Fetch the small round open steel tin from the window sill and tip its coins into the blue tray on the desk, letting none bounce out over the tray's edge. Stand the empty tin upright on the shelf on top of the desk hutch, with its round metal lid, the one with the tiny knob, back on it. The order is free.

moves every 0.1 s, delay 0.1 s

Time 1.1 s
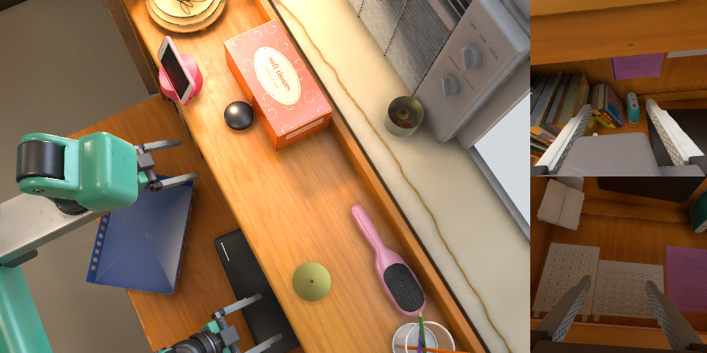C572 R503782260575554538455500589080e403759210 L459782349575554538545500411080e359759299

hold
R500497500 L500497500
R500490500e500491500 L500490500e500491500
R500480500e500482500 L500480500e500482500
R500472500e501474500 L500472500e501474500
R500469500e501471500 L500469500e501471500
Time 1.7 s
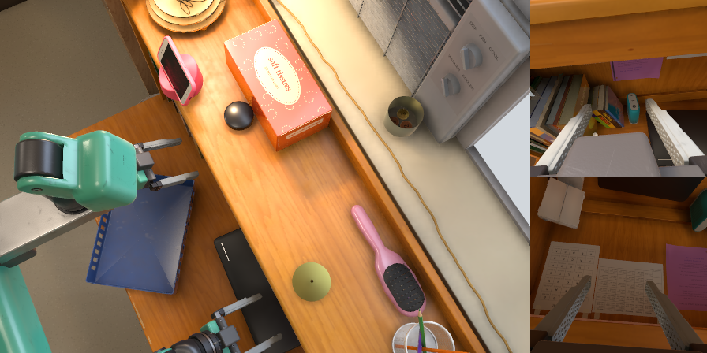C572 R503779260575554538455500589080e403758210 L459779349575554538545500411080e359758299

R500470500e500471500 L500470500e500471500
R500476500e499472500 L500476500e499472500
hold
hold
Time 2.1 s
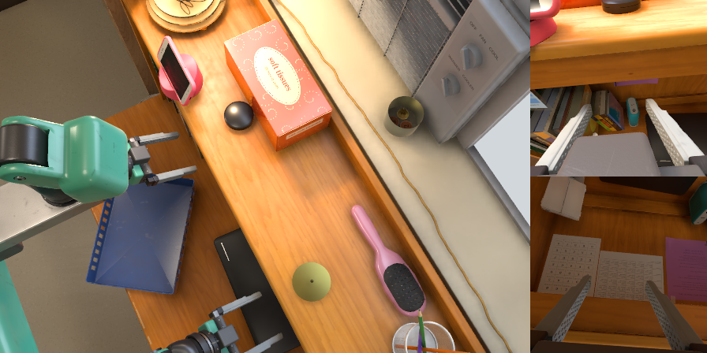C572 R503770260575554538455500589080e404749210 L459770349575554538545500411080e359749299

hold
hold
R497495500503500499500
R494490500507500498500
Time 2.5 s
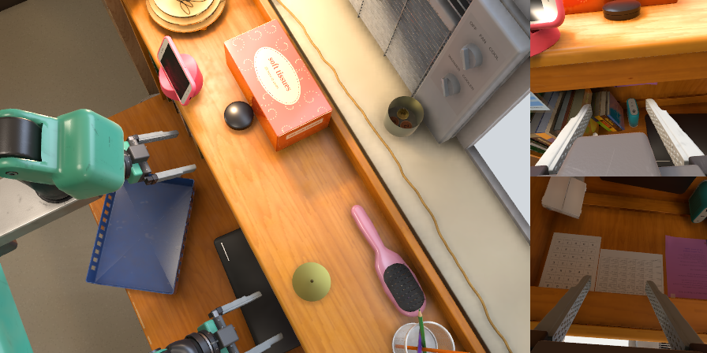C572 R503769260575554538455500589080e403746210 L459769349575554538545500411080e359746299

R488479501515501495500
R483467501523502494500
R480453501532504492500
R481442501540506490500
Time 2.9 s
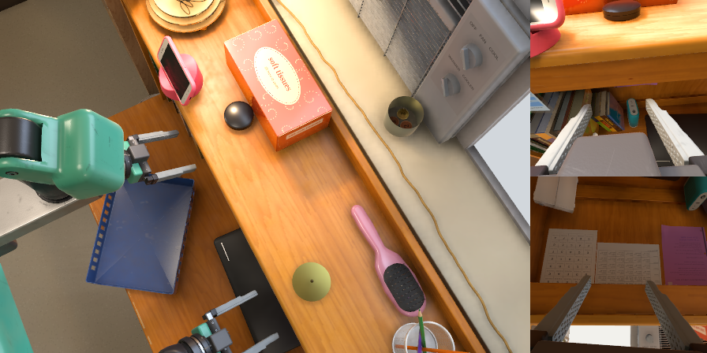C572 R501764260577546543456491589080e398744209 L459769349575554538545500411080e359746299

R488436500545508490500
R495436499549508491500
R503440499551508493500
R508445500551507494500
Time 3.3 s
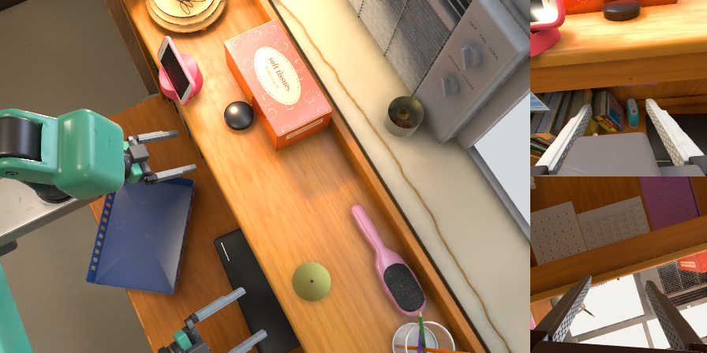C572 R496746261584517552459458581080e387738206 L459769349575554538545500411080e359746299

R513451501552505496500
R516455504552503497500
R520459506552501499500
R523462508551500500500
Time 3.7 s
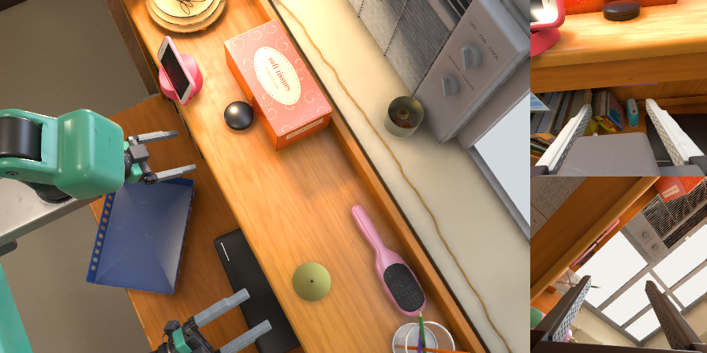C572 R499730261587484547459423550080e392740202 L459769349575554538545500411080e359746299

R528466510551500503500
R533470512551500505500
R538476514550500509500
R543481516550501512500
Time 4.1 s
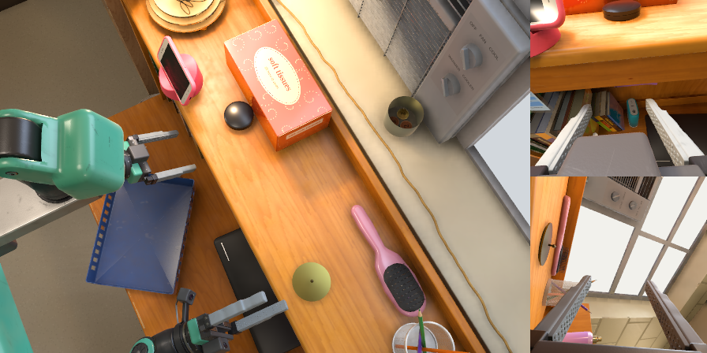C572 R507718264587463532460408503080e407746205 L459769349575554538545500411080e359746299

R547486518548502515500
R550491521547502519500
R552497523546503522500
R553503525544503525500
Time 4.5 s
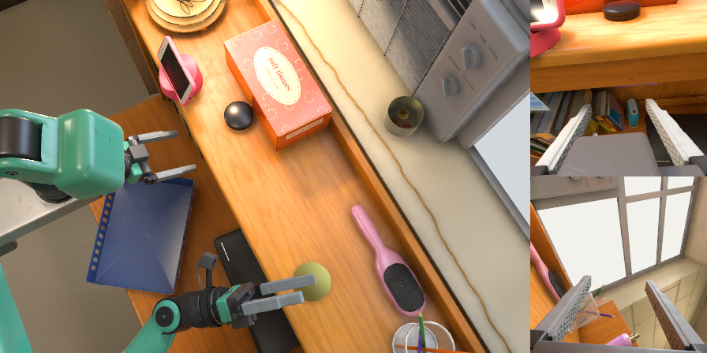C572 R521713269592463511471415455080e424750219 L459769349575554538545500411080e359746299

R554509527542504528500
R554513529540503531500
R554516531539503534500
R553517532537502536500
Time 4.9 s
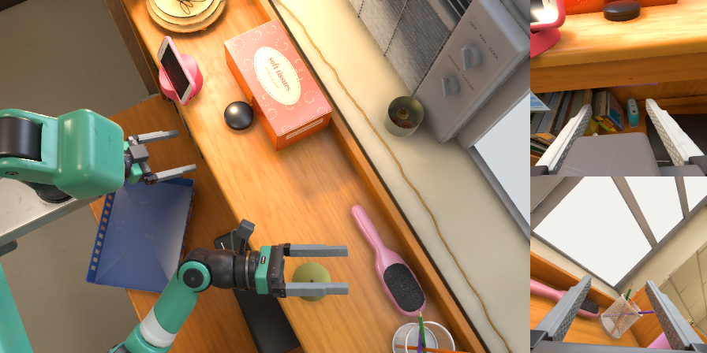C572 R538715276599488495488439421080e440747238 L459769349575554538545500411080e359746299

R551518533535502537500
R548517532533501537500
R542514528529500535500
R534511524524499531500
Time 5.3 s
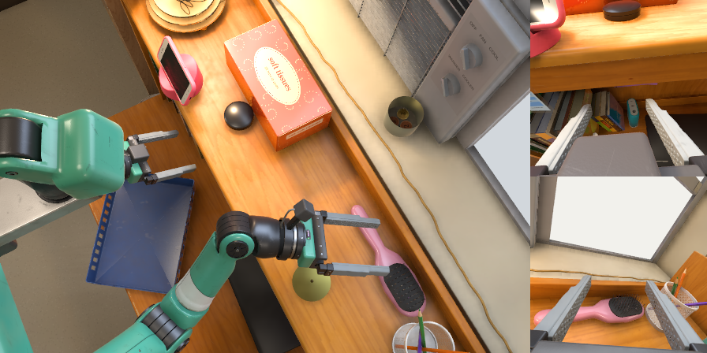C572 R554720286596527495503473404080e458736254 L459769349575554538545500411080e359746299

R524508517518498524500
R516505511512498517500
R509503505
R505501502503499505500
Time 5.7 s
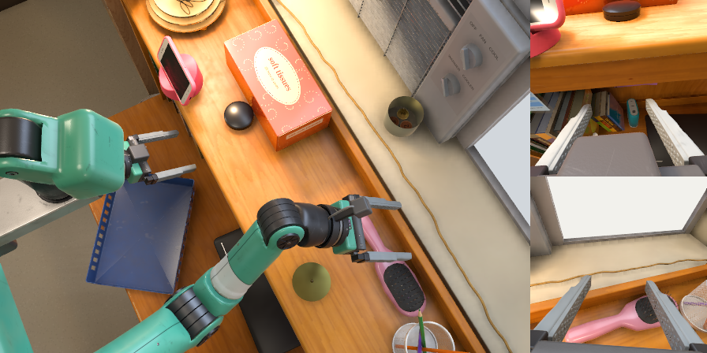C572 R563723293585553505508497400080e471724258 L459769349575554538545500411080e359746299

hold
hold
hold
hold
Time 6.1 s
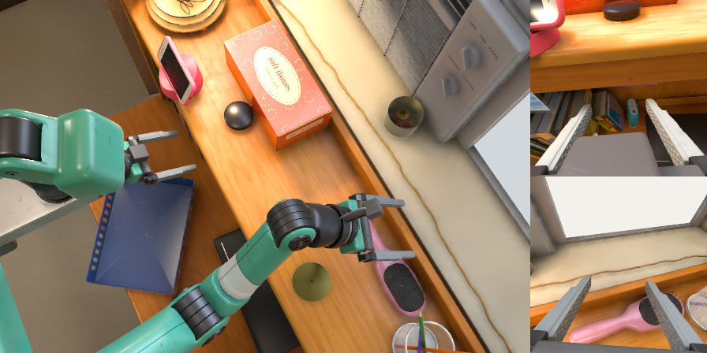C572 R564724293582556507509500400080e473722258 L459769349575554538545500411080e359746299

B501498504
B502494514
B505488529
B508481545
